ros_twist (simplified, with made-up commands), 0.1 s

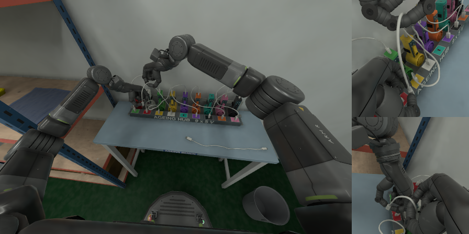R 533 146 266, -15 24 -96, 58 80 11, 0, tips 17 42 107, 19 51 108, 6 45 62, -10 43 56, -22 42 51. L 526 199 161, -22 -25 -94, -80 60 3, 2, tips 18 -34 107, 19 -59 108, 7 -44 74, -10 -40 66, -21 -39 60. Base. Camera 93 6 579, 65 4 -76, 5 -100 0

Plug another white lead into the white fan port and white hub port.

right_twist: {linear: {x: 0.000, y: 0.000, z: 0.000}, angular: {x: 0.00, y: 0.00, z: 0.00}}
right_gripper: {position: 0.000}
right_thumb: {thumb_x: 0.000, thumb_y: 0.000, thumb_z: 0.000}
right_index: {index_x: 0.000, index_y: 0.000, index_z: 0.000}
right_middle: {middle_x: 0.000, middle_y: 0.000, middle_z: 0.000}
right_ring: {ring_x: 0.000, ring_y: 0.000, ring_z: 0.000}
right_little: {little_x: 0.000, little_y: 0.000, little_z: 0.000}
left_twist: {linear: {x: 0.000, y: 0.000, z: 0.000}, angular: {x: 0.00, y: 0.00, z: 0.00}}
left_gripper: {position: 0.000}
left_thumb: {thumb_x: 0.000, thumb_y: 0.000, thumb_z: 0.000}
left_index: {index_x: 0.000, index_y: 0.000, index_z: 0.000}
left_middle: {middle_x: 0.000, middle_y: 0.000, middle_z: 0.000}
left_ring: {ring_x: 0.000, ring_y: 0.000, ring_z: 0.000}
left_little: {little_x: 0.000, little_y: 0.000, little_z: 0.000}
cmd_vel: {linear: {x: 0.000, y: 0.000}, angular: {z: 0.00}}
